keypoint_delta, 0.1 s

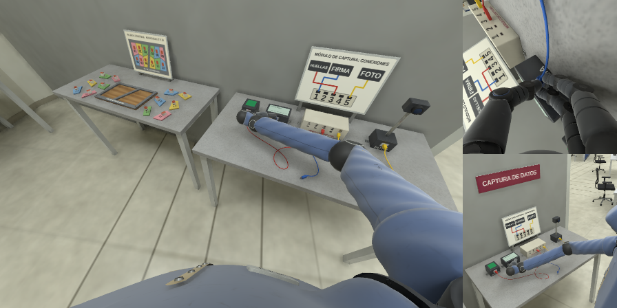R 270 686 867, 78 42 46, -57 78 26, 0, tips 0 -8 176, 15 13 178, -15 4 177. Base. Camera 740, 0 77 64, 100 0 0

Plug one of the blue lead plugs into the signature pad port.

R499500498505492497496505502t500489501i500504499m500513500 B500500500
